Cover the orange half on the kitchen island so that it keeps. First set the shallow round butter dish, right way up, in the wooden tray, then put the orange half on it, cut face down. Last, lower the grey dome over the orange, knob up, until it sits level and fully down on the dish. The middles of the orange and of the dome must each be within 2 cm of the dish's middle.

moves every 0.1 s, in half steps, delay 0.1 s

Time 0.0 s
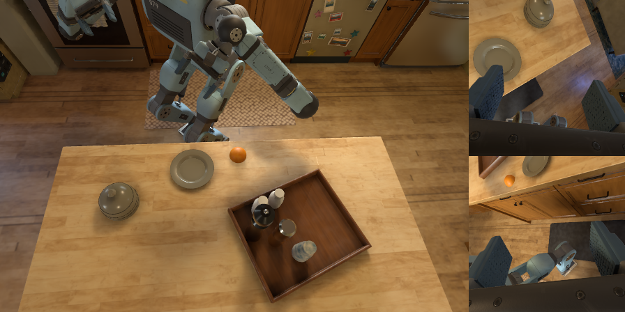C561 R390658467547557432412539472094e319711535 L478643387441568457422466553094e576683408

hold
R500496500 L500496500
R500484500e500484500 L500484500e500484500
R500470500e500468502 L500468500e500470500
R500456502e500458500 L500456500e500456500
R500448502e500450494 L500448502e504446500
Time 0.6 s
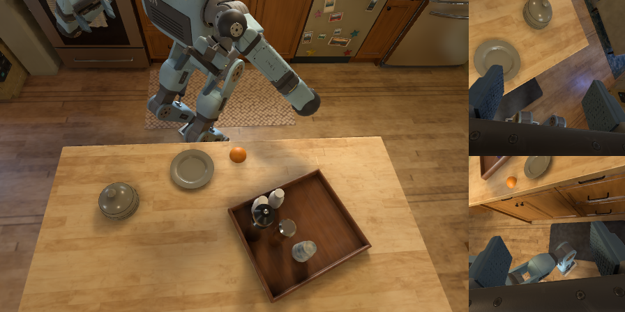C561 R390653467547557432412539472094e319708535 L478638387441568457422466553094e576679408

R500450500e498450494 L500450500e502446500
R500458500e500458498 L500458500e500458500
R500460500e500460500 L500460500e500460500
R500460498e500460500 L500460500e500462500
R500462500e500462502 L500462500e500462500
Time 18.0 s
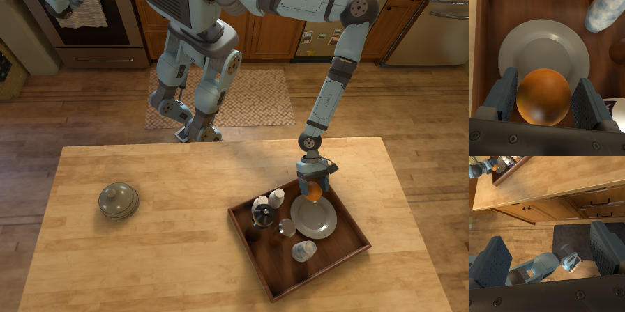C561 R390631467547557432412539472094e319684535 L585713332520563425403500474065e597610434

L514514425500488498500
L508510445498492500500
L504504472
hold
hold
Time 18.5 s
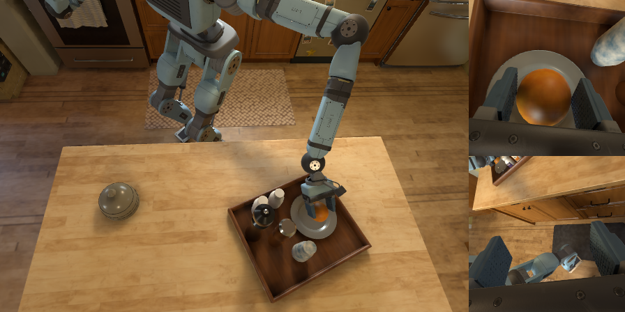C561 R390631467547557432412539472094e319684535 L589716317526562426406500466065e592619423

hold
L498522500502500500500
L498542500
L498550498
L498546500
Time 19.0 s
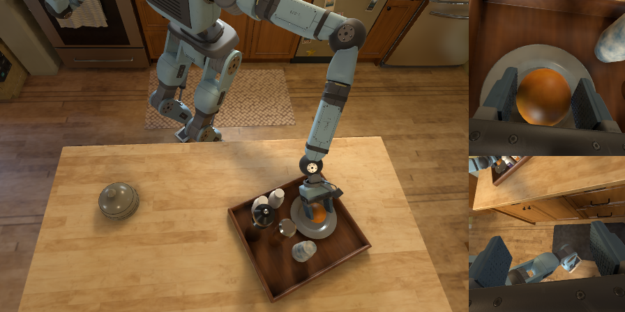C561 R390631467547557432412539472094e319684535 L588723316526563427406500467065e590623420

L500534502
L500522502500500500517
L500510502
L500504500
hold
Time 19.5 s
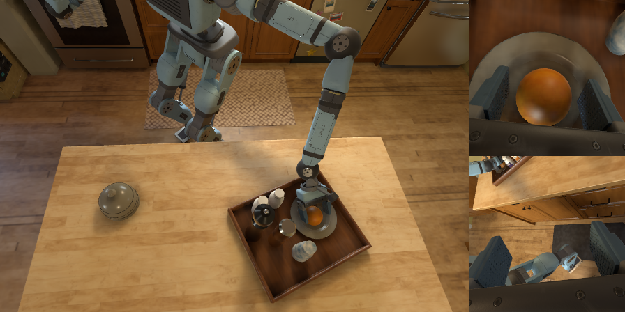C561 R390631467547557432412539472094e319684535 L588728317526563427406500467082e589626418

hold
hold
L498472502
L496440506
L491414515500506500500
L480404522498514500500e528440550
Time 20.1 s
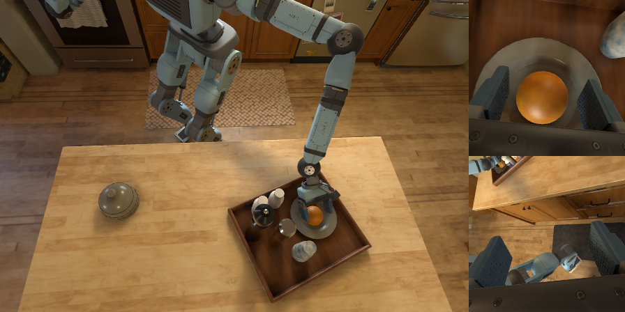C561 R390631467547557433412539472094e319684535 L588722317526563427406500466082e590622420

L456414525498518500500e524446548
L430432529500518502500e517456541
L414448533500518502500
L406454531498518500500
L404456532498516500500
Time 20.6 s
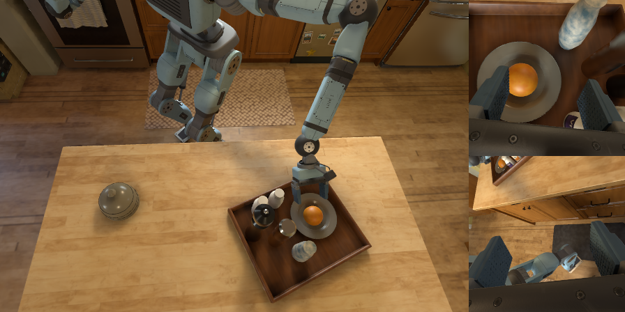C561 R390631467547557432413539472094e319684535 L574701325515562423402500481082e596608431

L404458534498516500500
L404458534498516500500
L406458533500516502500e503490510
L406460533500518502500e503494508
L404460532498518500500e500496502
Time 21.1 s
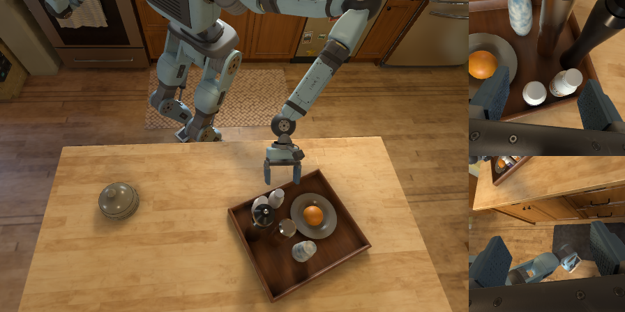C561 R390631467547557432413539472094e319684535 L547689334503561421400500496082e596603435

L400464528498516500500e495508488
L398470524500516502500
L395476520500518502500
L393482518498518500500
L391488514498516500500
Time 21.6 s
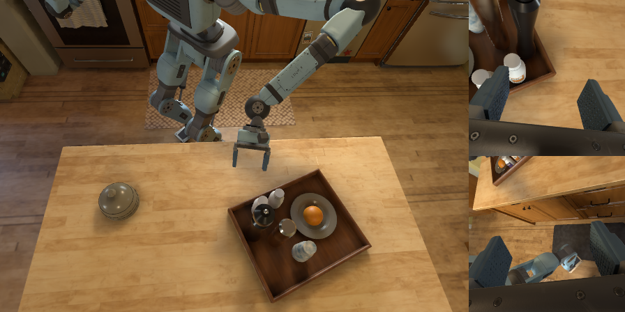C561 R390631467547557432412539472094e319684535 L520680341490561421401499512082e595605431

L390494511498516500500
L390498507498518502500
L392502502498518502496
L392508500498518500500
L389512497498520500500
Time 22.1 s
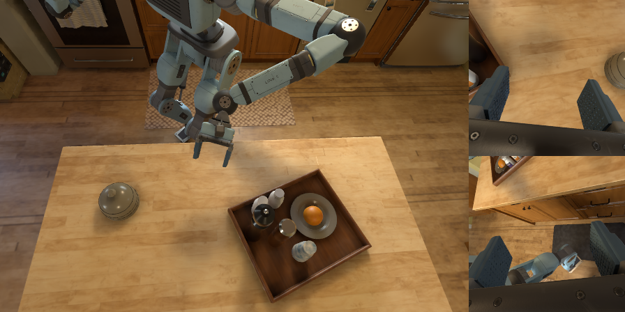C561 R390631467547557432412539472094e319684535 L487679344476559423404499530078e586626414

L391516494498520502500
L393520492500520502495
L393524490498520500500
L393526488498520500500e428570455
L397530486498518500500
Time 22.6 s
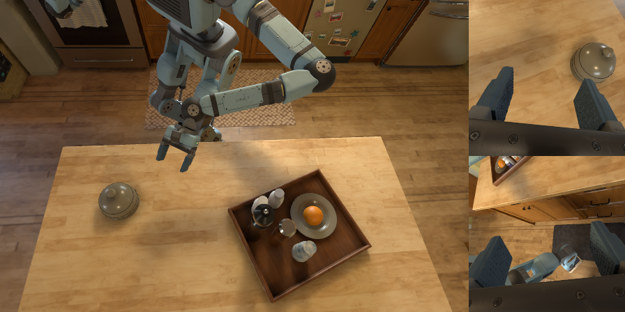C561 R390631467547557432412539472094e319684535 L460683342463558428411499545073e572646403

L398530484498518502496
L398536482498518502500
L400536480498516500500
L402538480498516500500
L406538481498516500497
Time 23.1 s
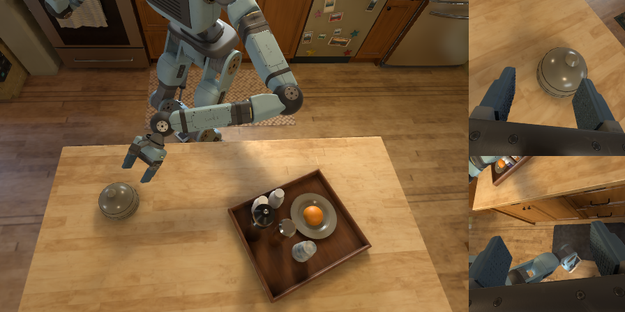C561 R390631467547557432412539472094e319684535 L428693336450557435421500561069e546664392

L425532484500512500500
L447522488500508502500
L473510494498506502500
hold
L502500500500500500500
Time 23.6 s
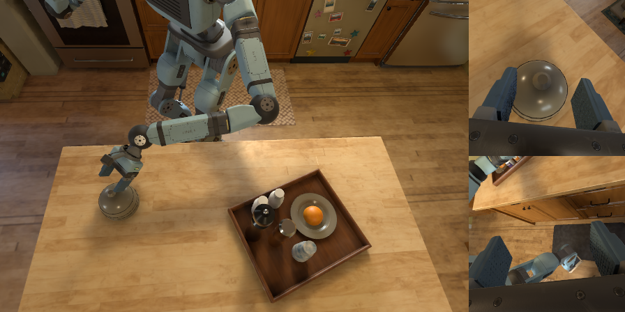C561 R390631467547557432412539472094e319684535 L413699333444556439426500568066e535669390

hold
L500504498500500500495
L495516490
L487530483500500500489
L482540477
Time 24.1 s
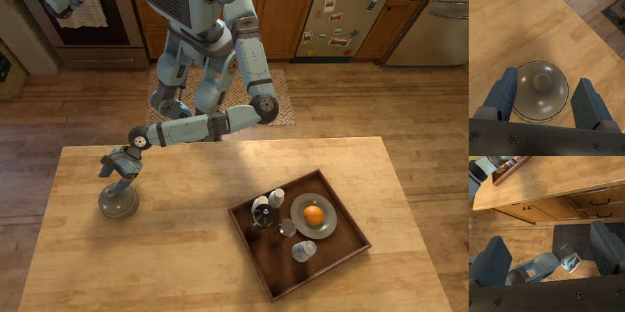C561 R390631467547557432412539472094e319684535 L412702332444556439427500568055e533670390

L482542475500500500493
L486534481
L489522487
L496510494
hold
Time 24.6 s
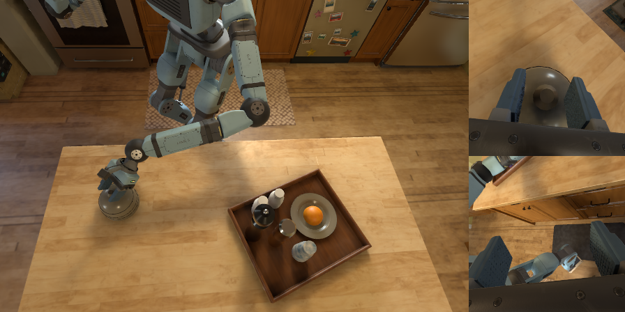C561 R390631467547557432412539472094e319684535 L409710327444556439427500568048e528673390

hold
L500500500500500500460
L500500500500500500460
L500500500500500500460
L500500500500500500471
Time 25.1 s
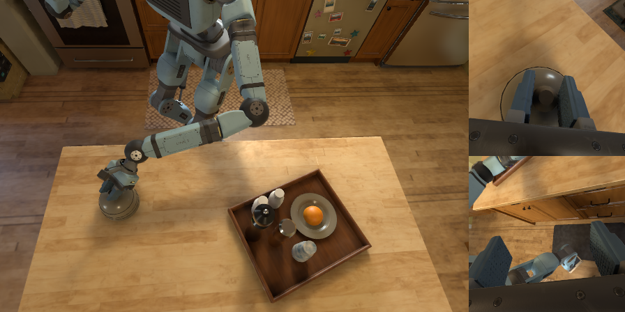C561 R390631467547557432413539472094e319684535 L408710327444556439427500568029e527673390

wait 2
L500472498500494500500
L504442498500488500500
L516416499500484500500
L534408503500480500500
L560418503500476500500
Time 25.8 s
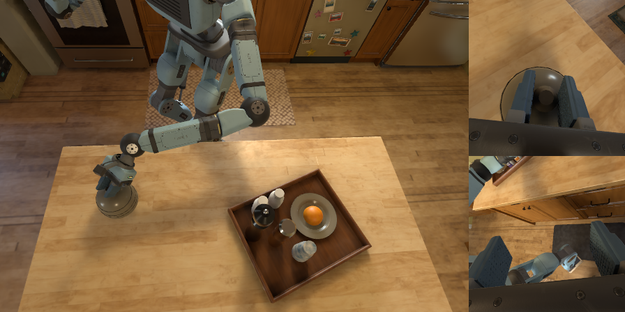C561 R390631467547557433413539472094e319684535 L410700326449557435422500562029e528670389

L583436504498476502500
L599460504498478502500
L605474506500480500500
L607480508500480500500
L607480508500480500500
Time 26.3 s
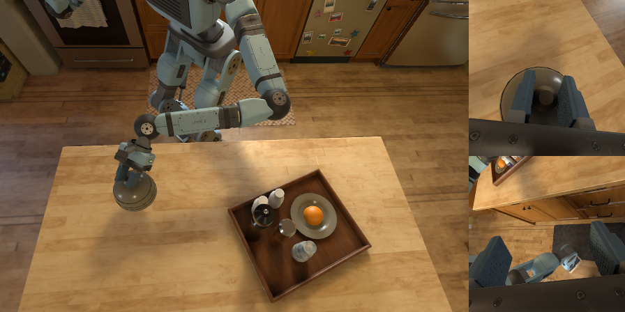C561 R390631467547557433413539472094e319684535 L432685328463556426410500544029e545662391

L607480508500480498500
L607480508500480500500
L607480510500480500500
L607480510500482500500
L607482508500482500500
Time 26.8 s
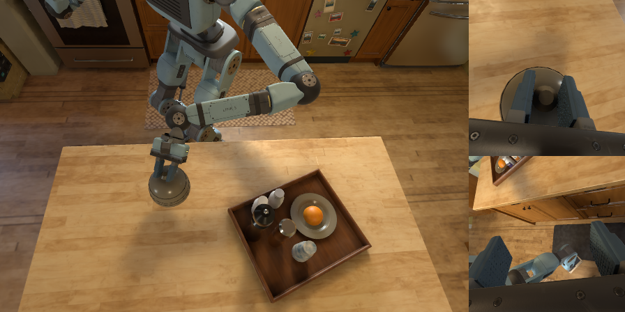C561 R390631467547557433413539472094e319684535 L464679331479557420403500525029e570646401

L607480508500480500500
L607480508500480498500
L607480508500480498500
L609480510500480500500
L607480510500480500500
